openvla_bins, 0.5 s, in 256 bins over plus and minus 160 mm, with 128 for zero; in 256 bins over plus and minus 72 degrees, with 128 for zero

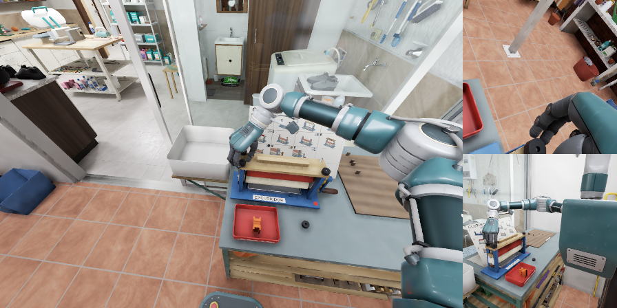R 40 25 558, -1 69 72, -86 36 -36, 29, tips 15 25 124, 24 69 126, 7 69 125, -10 40 66, -21 39 59. Base. Camera 621, 0 -69 -72

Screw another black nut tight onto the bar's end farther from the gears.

127 129 128 129 59 57 77 128 128 128 128 128 128 128 128 128 128 128 128 128 128 128 128 128 128
